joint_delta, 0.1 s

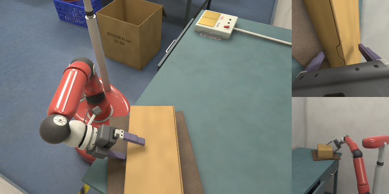R joints 25 20 -19 61 63 93 9, 587 -169 929, 59 59 -55, 39 39 83, 110. Torso joints 179. Camera 813 -322 1499, -46 45 -77, 71 70 -1

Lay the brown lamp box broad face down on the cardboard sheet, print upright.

R544498493496507546478500
